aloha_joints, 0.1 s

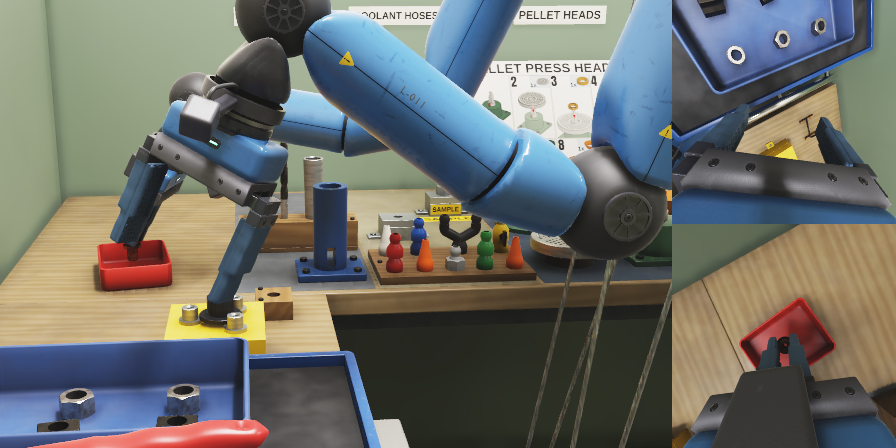R joints 21 17 82 0 -70 0, 605 -422 67, 44 -17 -88, -37 -93 0, 17. L joints -7 12 115 1 -103 -119, 559 156 205, 41 -6 -91, 73 -57 37, 94. Torso joints 777. Base. Camera 576 906 438, -19 -94 -27, -98 20 0
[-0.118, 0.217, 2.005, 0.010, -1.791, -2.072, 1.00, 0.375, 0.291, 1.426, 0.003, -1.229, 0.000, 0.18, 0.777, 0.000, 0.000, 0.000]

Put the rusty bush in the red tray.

[-0.118, 0.217, 2.006, 0.010, -1.790, -2.072, 1.00, 0.373, 0.290, 1.372, 0.002, -1.173, 0.002, 0.00, 0.777, 0.000, 0.000, 0.000]
